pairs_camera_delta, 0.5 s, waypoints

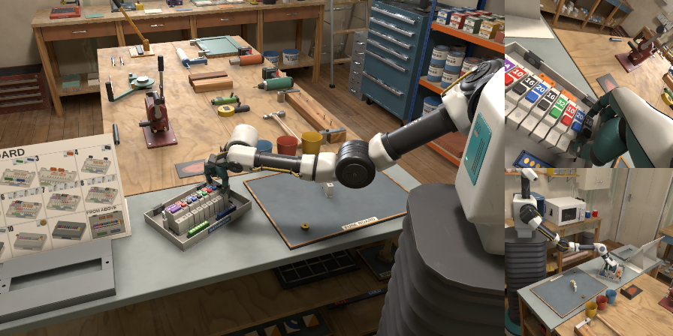R -111 56 1307, 0 84 54, -73 -37 57, 26, tips 16 18 124, 15 73 125, 7 45 63, -10 43 56, -22 41 51. Base. Camera 812, -1 -85 -53

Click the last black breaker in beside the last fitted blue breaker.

position x=+1 y=-1 z=-1 rotation rx=-0.1 ry=+0.0 rz=-0.1 grip=+12 thumb thumb_x=-1 thumb_y=-8 thumb_z=+0 index index_x=+0 index_y=+10 index_z=+0 middle middle_x=+0 middle_y=-1 middle_z=+6 ring ring_x=+0 ring_y=-4 ring_z=+4 little little_x=+1 little_y=-3 little_z=+3 | base forward=+0 left=+0 turn_left=+0.0
